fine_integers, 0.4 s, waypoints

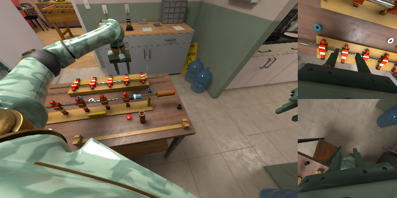R 507 -345 212, 18 -5 -98, -28 -96 0, 35. L 517 386 169, 2 1 -100, -57 82 0, 51. Base. Head 25 50. Camera 124 33 523, 58 27 -77, 43 -91 0
50714,-34476,21162,30682,-4431,2868,3531,51726,38605,16850,-9249,29814,146,5131,0,0,0,4392,8795

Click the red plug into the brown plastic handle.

50719,-34494,21166,30681,-4437,2877,3531,39722,30262,18566,-9295,29940,77,5131,8,-3,-4,4373,8795
